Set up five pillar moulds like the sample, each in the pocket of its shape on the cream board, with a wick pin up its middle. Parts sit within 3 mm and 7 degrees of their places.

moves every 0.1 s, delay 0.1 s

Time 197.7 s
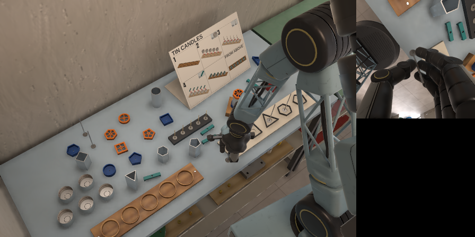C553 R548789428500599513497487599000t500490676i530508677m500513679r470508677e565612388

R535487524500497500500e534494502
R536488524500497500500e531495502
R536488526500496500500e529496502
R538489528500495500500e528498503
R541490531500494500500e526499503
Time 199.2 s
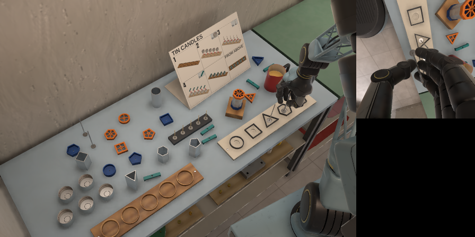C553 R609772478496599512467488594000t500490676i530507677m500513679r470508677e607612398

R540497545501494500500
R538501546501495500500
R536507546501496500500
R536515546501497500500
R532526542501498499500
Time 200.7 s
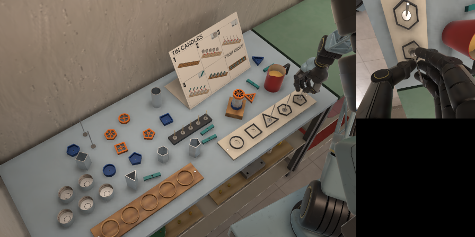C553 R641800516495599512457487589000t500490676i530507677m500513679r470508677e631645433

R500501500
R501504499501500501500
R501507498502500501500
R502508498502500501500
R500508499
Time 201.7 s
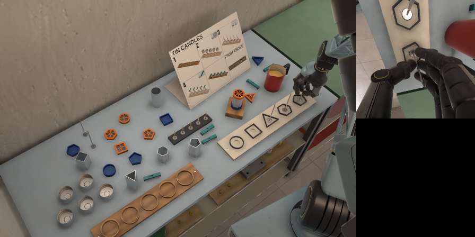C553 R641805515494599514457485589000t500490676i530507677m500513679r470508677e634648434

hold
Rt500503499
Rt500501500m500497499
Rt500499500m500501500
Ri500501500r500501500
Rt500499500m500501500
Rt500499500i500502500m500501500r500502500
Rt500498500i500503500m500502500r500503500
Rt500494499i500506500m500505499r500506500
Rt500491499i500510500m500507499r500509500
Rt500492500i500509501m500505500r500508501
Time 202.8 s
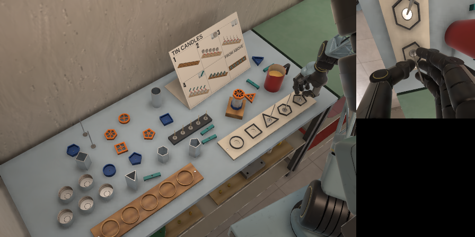C553 R641805515494599514457485589006t500487676i530510677m500516679r470511677e634648434

Rm500502500
Rm500499500
hold
hold
R499490500t500498500i500502500m500501500r500502500
R497479499
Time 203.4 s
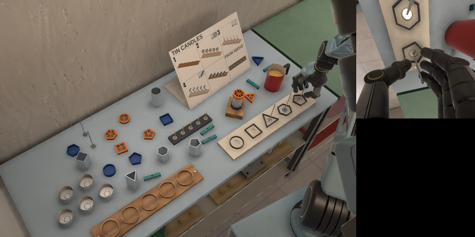C553 R641805515494599514457485589017t500479676i530518678m500520678r470519678e634648434

R489465497
R478459494
R464460491
R455466489
R448475487
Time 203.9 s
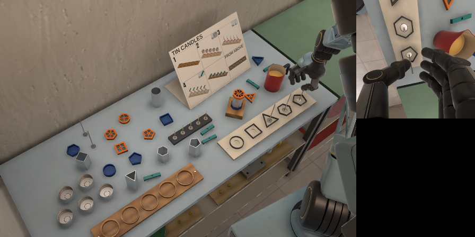C553 R631788513494599514457484589020t500477676i530520678m500521678r470520678e627636426

R445481486
R443488485
R442491485
R442494485
R441496485
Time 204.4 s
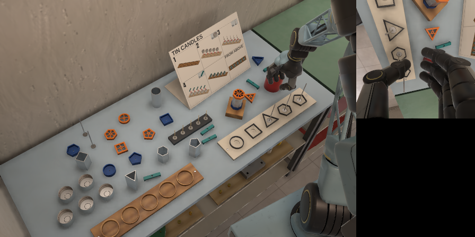C553 R603780506494599514457484589020t500477676i530520678m500521678r470520678e610627420

R442497485
R442499485500499500500
R442499484
R441499484499499500500
R441499485
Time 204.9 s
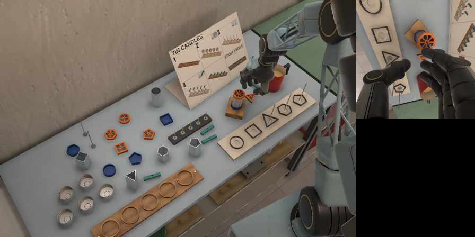C553 R573779499494599514456484589020t500477676i530520678m500521678r470520678e593623417

R442500485
R442499485500499501500
R442499484
R442499484500499500500
R442499485
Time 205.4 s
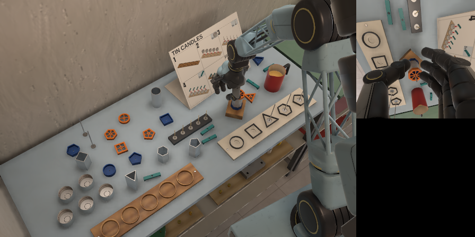C553 R544779491493599514456485588020t500477676i530520678m500521678r470520678e577623413

R441499485499499500500
R442499485
R442499485
R441498485500499500500
R441499484
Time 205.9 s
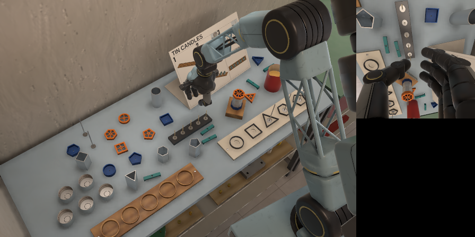C553 R514778484494599512455486588020t500477676i530520678m500521678r470520678e560625410

R442499485
R442499484
R442499484500499500500
R442500484
R442499485
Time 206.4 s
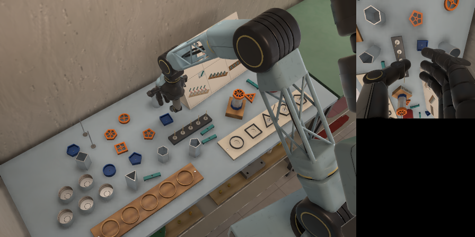C553 R485778477494599512453487587020t500477676i530520678m500521678r470520678e544629405

R443499485
R442498485500499501500
R442499485
R442500484
R442500484
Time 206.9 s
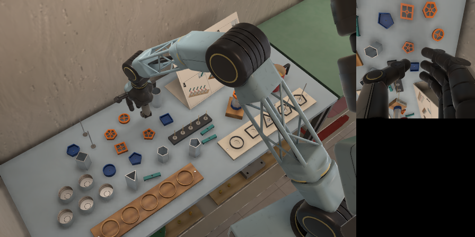C553 R455777470494599512453487587020t500477676i530520678m500521678r470520678e529637402

R442501484
R442502485500499500500
R442503484
R442506484
R443508484
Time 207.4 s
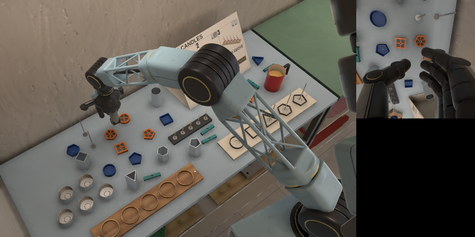C553 R426778463494599511452488587020t500477676i530520678m500521678r470521678e513650398

R447515486
R454519488
R469523492
R484521496
R496514499
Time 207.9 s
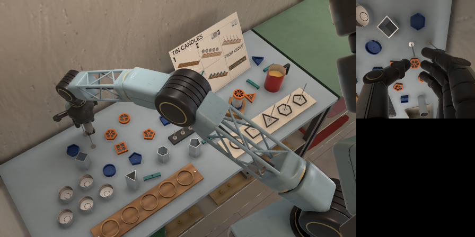C553 R403787457495599511452488587020t500477676i530520678m500521678r470521678e498669396

hold
hold
hold
hold
hold
R501507500
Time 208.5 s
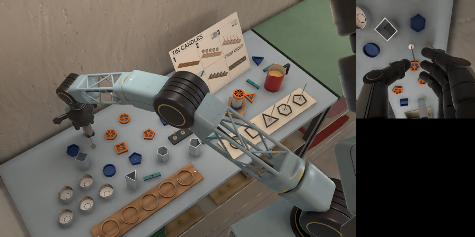C553 R403789457494599511452487587020t500477676i530520678m500521678r470521678e497671397

R501515501t500502500i500498500m500497500r500498500
R501524501i500499500m500499500r500499500
R500526501t500504498i500498499m500497499r500498499
R501527500t500502500i500499500m500498500r500499500
R501527501t500501500m500499500
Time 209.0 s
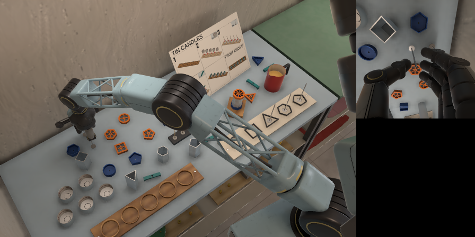C553 R403797457494599511452487587017t500479676i530519678m500519678r470519678e495675398

R501524501t500503500i500498500m500498500r500499500
R500520501t500501500i500499500r500499500
R500511500
Rt500503499i500498499m500498499r500498499
Rt500499500i500501500m500499500r500501500
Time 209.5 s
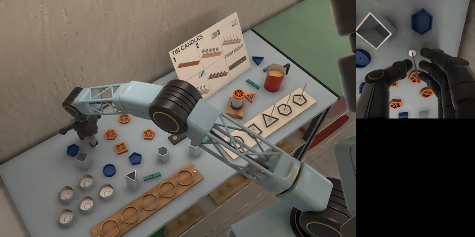C553 R403808457494599511452487587012t500481675i530517678m500517678r470518678e493682399

Rt500501500i500499500m500499500r500499500
Rt500503501i500496501m500496501r500497501
hold
Rt500504500i500495500m500495500r500495500
Rt500505500i500494500m500494500r500494500
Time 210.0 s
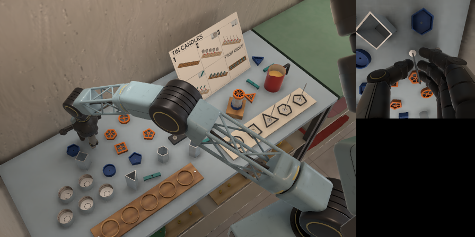C553 R403808457494599511452487587005t500484676i530514678m500513679r470515678e493682399

Rt500505500i500494500m500494500r500494500
Rt500499500i500495500m500499500r500495500
Rt500501499i500499499m500497498r500499499
Rt500504498i500499499m500496498r500499499
Rr500500499
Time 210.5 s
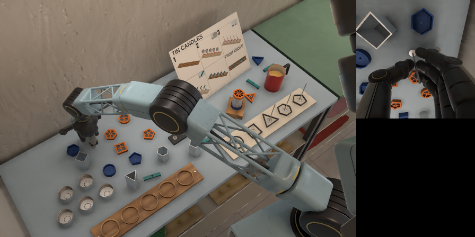C553 R403808457494599511452487587001t500486676i530508678m500510679r470509678e493682399

hold
hold
R502491500
R506481500
R519471501
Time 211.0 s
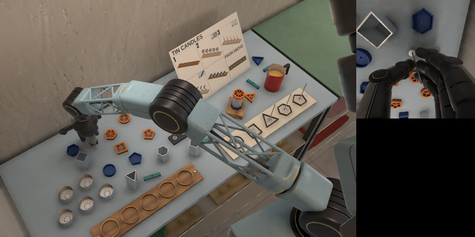C553 R404807457494599511452487587000t500487676i530508678m500511679r470509677e493681399

R534469501
R546472502
R553477501
R556482501
R558486502
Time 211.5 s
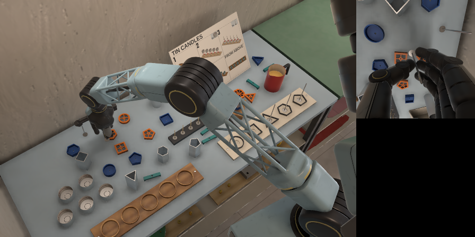C553 R423794457493599512452486587000t500487676i530508678m500511679r470509677e504660398

R558488501
R559491502
R559492501499501499500
R559493502
R558493501
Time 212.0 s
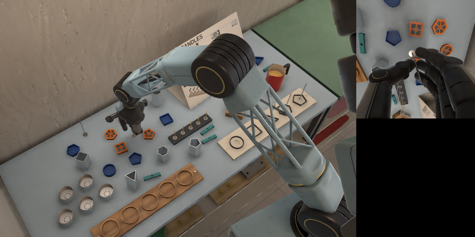C553 R453788457493599512452487587000t500487676i530508678m500511679r470509677e520641398

R558493501
R559494501500501499500
R559494502
R559494501
R559494501
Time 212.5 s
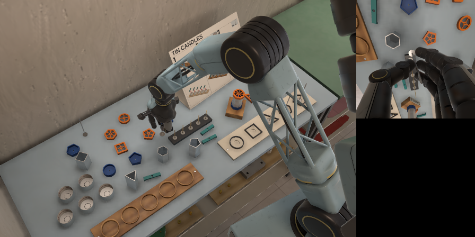C553 R482785457494599512453486587000t500487676i530508678m500511679r470509677e536629397

R559494501
R559494502499501500500
R559494502
R560495502
R559497501
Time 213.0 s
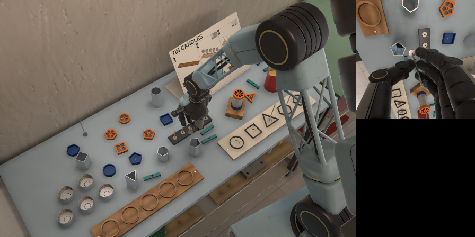C553 R512783458493599511454487588000t500487676i530508678m500511679r470509677e554620398

R558499501
R559502501500501499500
R559505501
R558511501
R555517501
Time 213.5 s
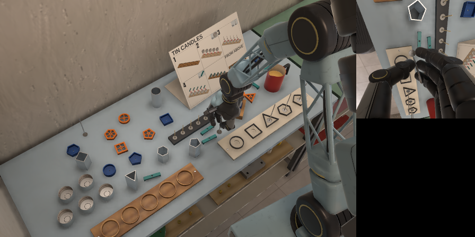C553 R542783457494599512454487588000t500487676i530508678m500511679r470509677e571615399

R547528501
R535535501
R520535500
R509527500
R502514499
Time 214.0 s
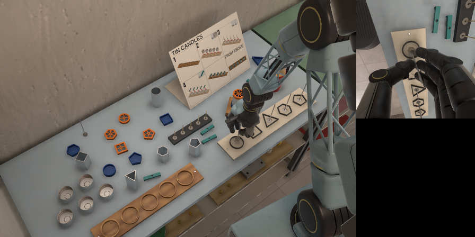C553 R560799457494599511454487588000t500487676i530508678m500511679r470509677e579622413

hold
hold
hold
R500504500
R500509500501500501500
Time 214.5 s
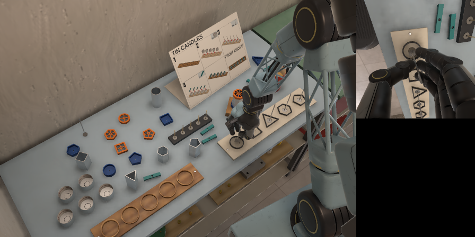C553 R560800457494599512454487588000t500487676i530508678m500511679r470509677e578623414

R500511500
R501509500
R500507500
R500507500m500495498
hold
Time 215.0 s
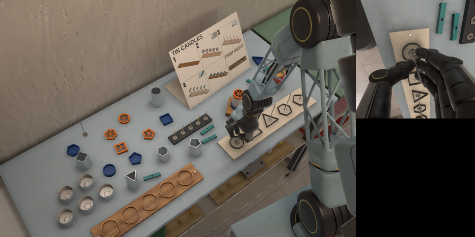C553 R560805457493599512455486588000t500487676i530508678m500511679r470509677e578626418

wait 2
R500501500t500502500m500497499
Rt500501500m500499500
Rt500499500i500501500m500501500r500501500
Rm500501500
Rt500498500i500502500m500501500r500502500
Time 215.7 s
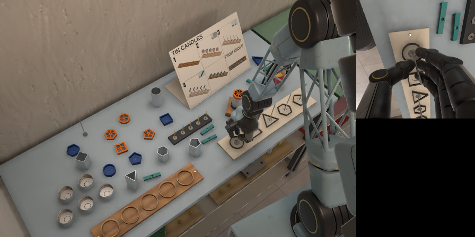C553 R560806457493599512455486588002t500486676i530508678m500512679r470509677e578627419

Rt500498500i500502500m500501500r500502500
Rt500494500i500506500m500505500r500506500
Rt500493499i500509500m500508499r500508500
Rt500494500m500506499r500507501
Ri500506500
Ri500503501r500502501
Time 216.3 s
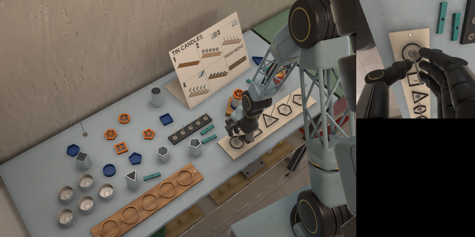C553 R560806457493599512455486588014t500480675i530516677m500518678r470517677e578627419

hold
Rr500501500
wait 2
R500491500t500498500i500501500m500502500r500502500
R500480500
R499465499
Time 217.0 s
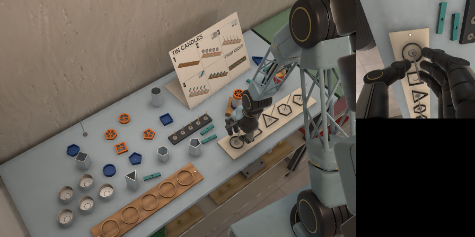C553 R560804458493599512455486588018t500478676i530519678m500520678r470520678e578626418

R495456499
R483453498
R469458496
R455472494499499500500
R447485494
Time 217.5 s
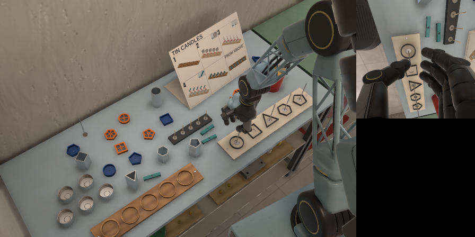C553 R552783456493599513455485588020t500477676i530520678m500521678r470520678e580614400

R444495494500498500500e474503494
R442498495500497500500e472506497
R443500495500497500500e471508499
R442501496500497500500e470509500
R442501497500496501500e470510501
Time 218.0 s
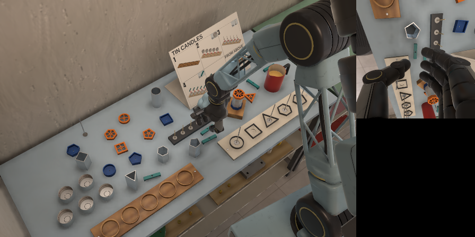C553 R523781454493599512451486586020t500477676i530520678m500521678r470521678e566615396

R443500498500496501500e471510501
R443500499500496500500e471512502
R442501500500495500500e472514503
R442501501500495500500
R443500502500495501500
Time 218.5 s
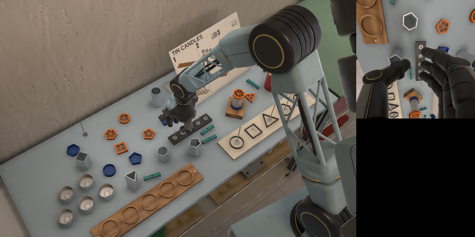C553 R494781454493599511445487582020t500477676i530520678m500521678r470521678e551621397

R443500503501495501500
R443500503500495501500
R443501504500495500500
R443500506500495500500
R444501507501495501500
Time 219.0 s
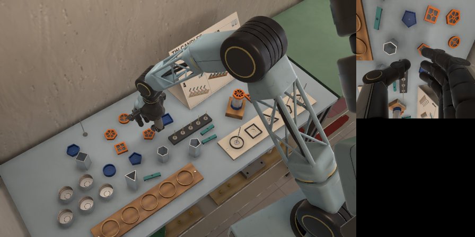C553 R465781456492599510438487577020t500477676i530520678m500521678r470521678e536630399

R443500507501495501500
R443500508500495501500
R443500509500495501500
R445501511500496501500
R445501511501496501500
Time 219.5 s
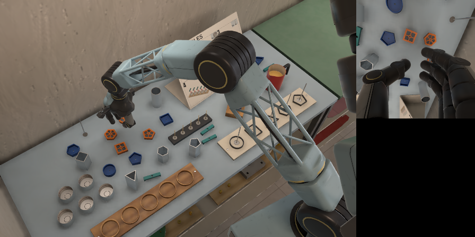C553 R437781461491599509431488572020t500477676i530520678m500521678r470521678e522644403

R444500512501497501500
R444501512501497500500
R446501513500498500500
R449503513500498501500
R455505512
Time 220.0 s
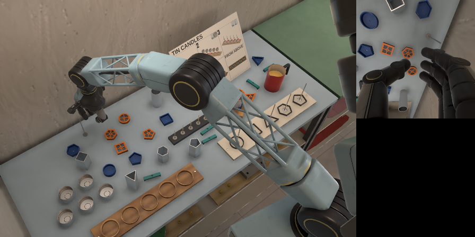C553 R409782468492599508428488569020t500477676i530520678m500521678r470521678e507665407

R462508511501499501500
R468511510
R477516507
R488517504
R496511502
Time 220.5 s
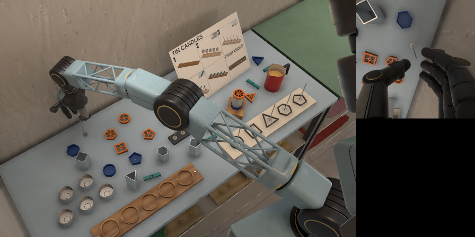C553 R393788472491599508427488568020t500477676i530520678m500521678r470521678e496692409

hold
hold
hold
hold
hold
